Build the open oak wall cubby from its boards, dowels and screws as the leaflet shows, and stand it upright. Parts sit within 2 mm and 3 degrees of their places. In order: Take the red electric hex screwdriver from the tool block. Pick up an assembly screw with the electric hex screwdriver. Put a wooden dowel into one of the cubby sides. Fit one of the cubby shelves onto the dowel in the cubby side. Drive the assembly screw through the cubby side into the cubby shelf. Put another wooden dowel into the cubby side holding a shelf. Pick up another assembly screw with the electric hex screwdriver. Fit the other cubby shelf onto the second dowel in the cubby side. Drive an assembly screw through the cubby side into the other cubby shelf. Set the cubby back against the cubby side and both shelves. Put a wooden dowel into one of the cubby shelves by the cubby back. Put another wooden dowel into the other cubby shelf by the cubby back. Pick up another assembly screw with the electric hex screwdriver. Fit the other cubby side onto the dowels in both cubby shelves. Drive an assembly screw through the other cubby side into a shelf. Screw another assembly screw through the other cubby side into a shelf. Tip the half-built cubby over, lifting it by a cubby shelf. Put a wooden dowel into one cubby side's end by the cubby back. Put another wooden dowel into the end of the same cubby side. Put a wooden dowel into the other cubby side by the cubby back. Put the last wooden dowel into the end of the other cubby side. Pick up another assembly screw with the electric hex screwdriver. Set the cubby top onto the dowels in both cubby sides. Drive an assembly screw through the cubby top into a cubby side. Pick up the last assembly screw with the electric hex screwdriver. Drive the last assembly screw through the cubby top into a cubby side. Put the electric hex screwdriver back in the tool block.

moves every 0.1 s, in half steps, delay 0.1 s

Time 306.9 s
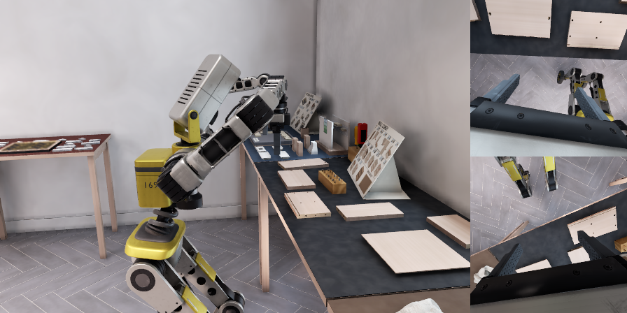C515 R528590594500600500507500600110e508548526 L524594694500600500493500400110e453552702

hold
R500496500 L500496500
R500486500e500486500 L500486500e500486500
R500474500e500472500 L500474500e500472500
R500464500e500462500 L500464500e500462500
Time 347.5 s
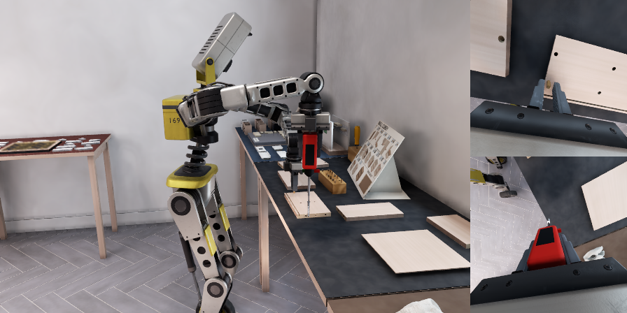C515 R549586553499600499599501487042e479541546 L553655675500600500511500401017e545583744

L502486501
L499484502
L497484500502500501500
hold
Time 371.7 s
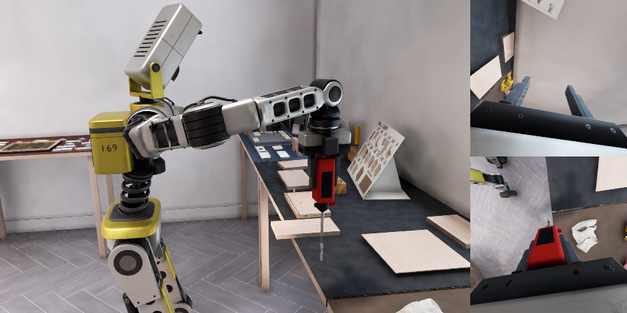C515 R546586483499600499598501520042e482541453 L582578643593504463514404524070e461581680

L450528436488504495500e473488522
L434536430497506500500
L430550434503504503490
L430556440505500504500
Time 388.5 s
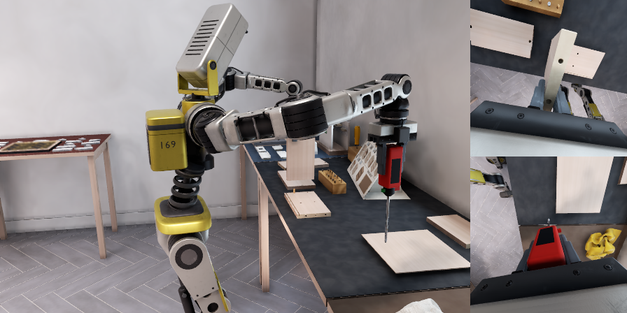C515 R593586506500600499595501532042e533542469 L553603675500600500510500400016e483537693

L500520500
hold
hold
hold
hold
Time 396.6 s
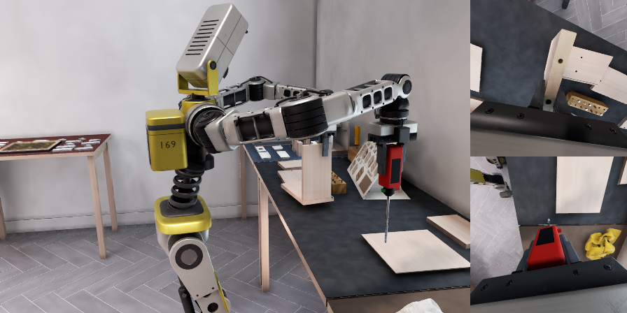C515 R593586506500600499595501532042e533542469 L576608637499600498476502597016e513546672

L491534498502514501500e504510498
L496530499502506501500e505512497
L497520503e507508495
L499508502
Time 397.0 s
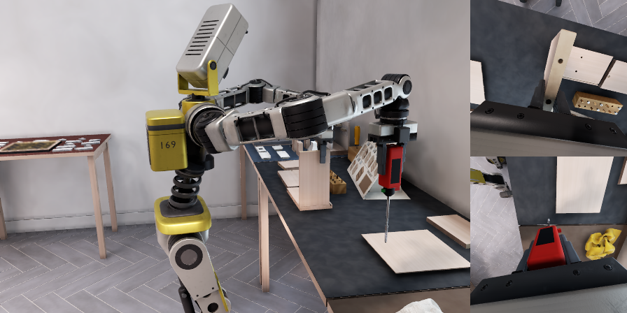C515 R593586506499600499595501532042e533542469 L574614636499600498489501599016e513548672

hold
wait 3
L500498500
hold
hold
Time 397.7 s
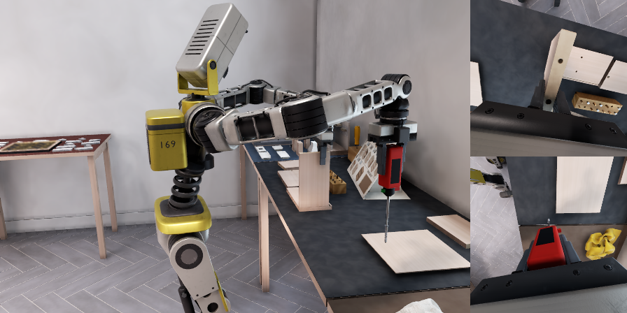C515 R593586506500600499595501532042e533541469 L574615636498600500489500599016e514549672

hold
L500500500500500500528
hold
hold
hold
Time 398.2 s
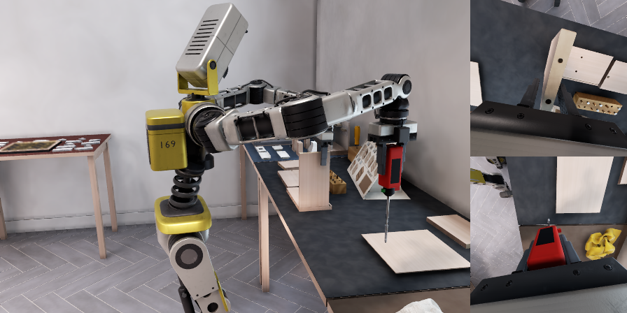C515 R593586506500600499595501532042e533541469 L574615636498600500489500599044e514549672

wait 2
L499494502
L499484502
L500468500
L500450500
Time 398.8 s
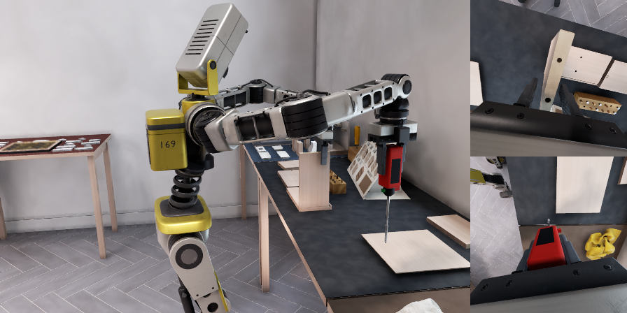C515 R593586506500600499595501532042e533541469 L574614636498600500489500599044e513548672

L500442500
L500452500
L500470500
L500486500
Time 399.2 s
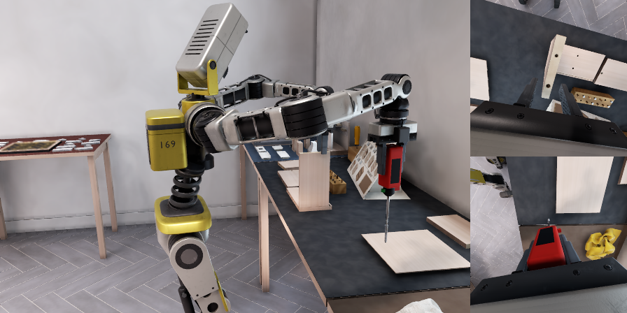C515 R593586506500600499595501532042e533541469 L574603636498600500489500599044e513544672

hold
hold
L501498498498494499500
L501494498497488495500e492490506
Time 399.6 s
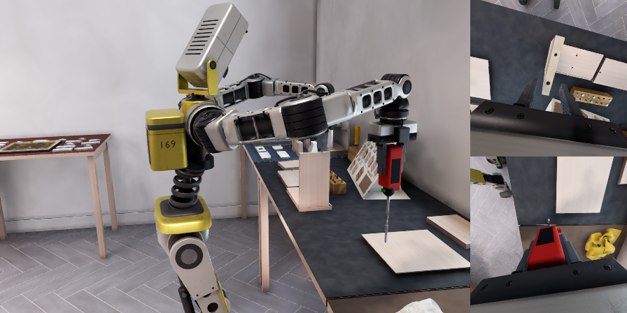C515 R593586506500600499595501532042e533541469 L574601636498600500489500599044e513543671

L501490496496480489500
L502488494495472485500
L502488494493468483500
L502486491492468482500
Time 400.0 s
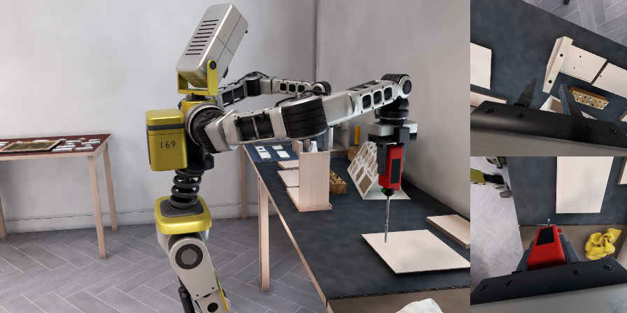C515 R593586506500600499595501532042e533542469 L575599635506600497474504597044e510541674

L502486491490468484500
L501488490489468485500
L501488490487468484500
L502488489487470484500e480492517
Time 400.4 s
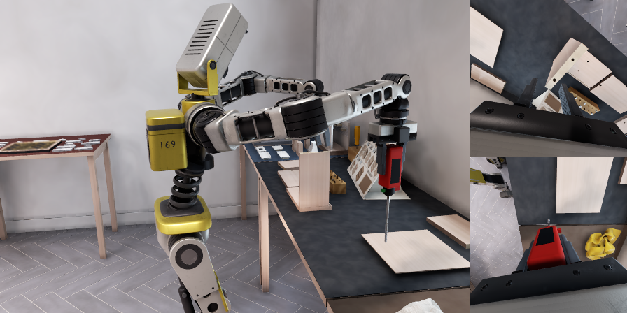C515 R593586506500600499595501532042e533542469 L575596633519598493452516587044e506540678

L500490487486470485500e481494516
L500490487483470486500e481496516
L499490486483470486500
L498490487482470487500
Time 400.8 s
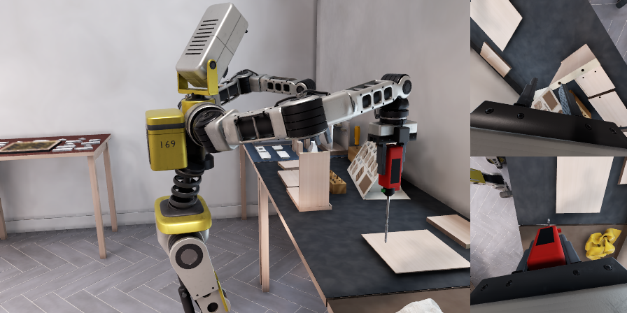C515 R593586506500600499595501532042e533541469 L576594630533594489437531571044e501539682

L499492486481470486500
L500492484481470486500
L497492482479472487500
L497494482478472489500
